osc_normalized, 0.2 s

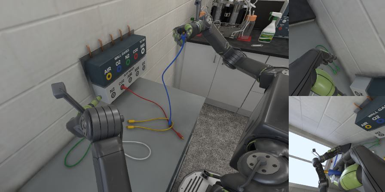R 432 -59 479, -54 84 9, 81 54 -23, 2, tips 15 34 124, 16 57 126, 6 45 62, -10 43 56, -22 42 51. L 533 360 342, 69 -62 -37, -37 -74 56, 96, tips 15 12 123, 21 -106 124, 4 -106 125, -13 -107 122, -28 -104 102. Base. Camera 158 482 694, 51 -55 -66, -76 -65 -4

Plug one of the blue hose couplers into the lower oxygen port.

[0.089, -0.233, -0.057, -0.051, 0.039, -0.012, 1.00, 0.000, 0.000, 0.000, 0.000, 0.000, 0.000, 0.000, 0.000, 0.000, 0.000, 0.000, 0.000, 0.000, 0.000, 0.000, 0.000, 0.000, 0.000, 0.000, 0.000, 0.000, -1.00, 0.000, 0.000, 0.000, 0.000, 0.000, 0.000, 0.000, 0.000, 0.000, 0.000, 0.000, 0.000, 0.000, 0.000, 0.000, 0.000, 0.000, 0.000]
